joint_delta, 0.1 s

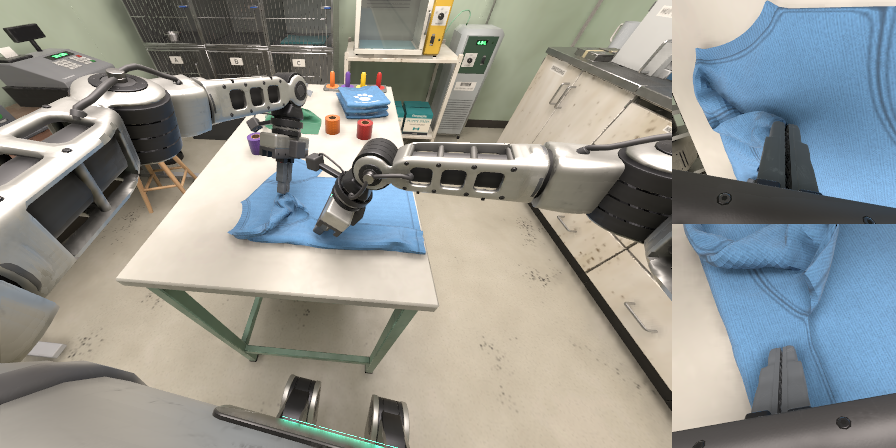R joints 86 11 -99 90 -92 51 -6, 424 114 859, 5 48 -88, 100 -9 0, 0. L joints 90 20 -105 45 109 -107 -88, 506 224 886, -47 5 -88, 82 -35 -46, 2. Torso joints 366. Base. Head 11 49. Camera 116 15 1236, 65 13 -75, 20 -98 0

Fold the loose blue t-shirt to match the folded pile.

R499499499499500501500505 L494490498465488505474499 B500500500
